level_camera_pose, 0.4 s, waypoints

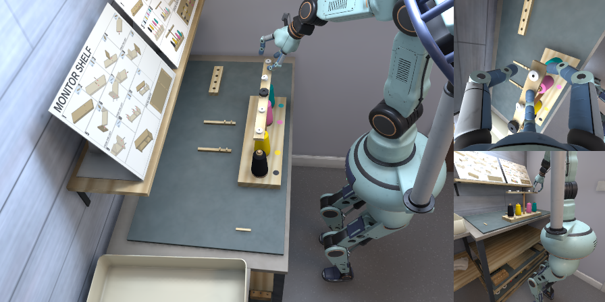R 82 906 1117, -53 82 23, 75 58 -32, 58, tips 0 -31 147, 34 22 147, -34 21 147. Base. Camera 2053, -6 79 61, 100 8 0
R520726529447582523575558468058t500500500i500500500m500500500 B500500500

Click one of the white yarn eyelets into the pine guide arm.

R521723527451584521581553476047t500499500i494494499m507495499
